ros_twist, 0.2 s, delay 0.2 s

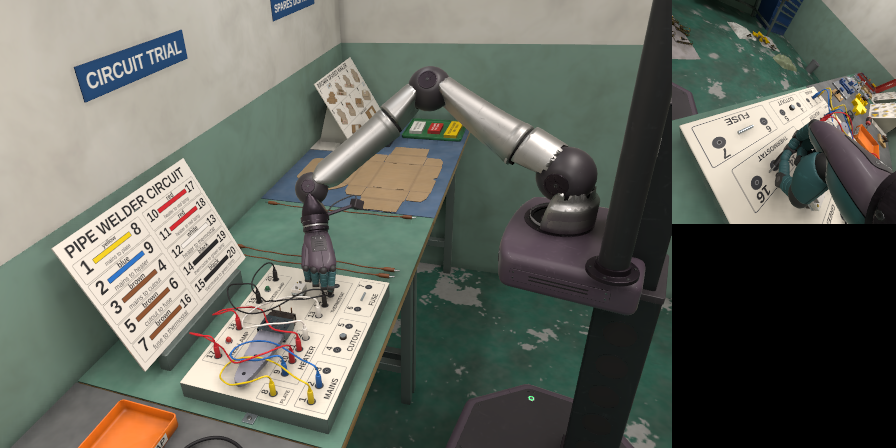R 500 247 839, 0 0 -100, -59 81 0, 0, tips 17 40 106, 19 50 107, 6 43 66, -10 40 59, -21 40 53. Base. Camera -59 1083 1591, 46 -73 -50, -86 -50 -7

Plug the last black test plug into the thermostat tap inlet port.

twist: {linear: {x: 0.000, y: 0.000, z: 0.000}, angular: {x: 0.00, y: 0.00, z: 0.00}}
gripper: {position: 0.000}
thumb: {thumb_x: 0.000, thumb_y: 0.000, thumb_z: 0.000}
index: {index_x: 0.000, index_y: 0.000, index_z: 0.000}
middle: {middle_x: 0.000, middle_y: 0.005, middle_z: 0.000}
ring: {ring_x: 0.001, ring_y: 0.010, ring_z: -0.009}
little: {little_x: -0.003, little_y: 0.008, little_z: -0.007}
cmd_vel: {linear: {x: 0.000, y: 0.000}, angular: {z: 0.00}}
